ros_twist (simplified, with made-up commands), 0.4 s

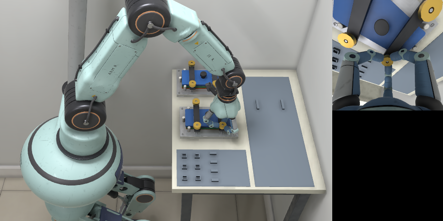R 386 59 47, 0 0 -100, 100 3 0, 18, tips 0 -17 131, 15 6 132, -14 10 132. Base. Camera 194 -843 1209, 0 64 -77, 100 -1 -1

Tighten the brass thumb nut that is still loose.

twist: {linear: {x: -0.001, y: 0.000, z: 0.000}, angular: {x: -0.01, y: 0.00, z: -2.11}}
gripper: {position: 0.003}
thumb: {thumb_x: 0.000, thumb_y: 0.000, thumb_z: 0.000}
index: {index_x: -0.003, index_y: 0.004, index_z: -0.002}
middle: {middle_x: 0.000, middle_y: 0.000, middle_z: 0.000}
cmd_vel: {linear: {x: 0.000, y: 0.000}, angular: {z: 0.000}}
